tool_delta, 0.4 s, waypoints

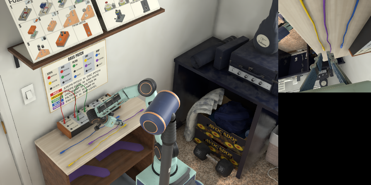R -96 1475 1557, 51 68 54, -72 -1 69, 20. Base. Camera 1532, 1 62 78, 100 -1 0

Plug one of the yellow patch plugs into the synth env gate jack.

R497499526500500500497 B500500500
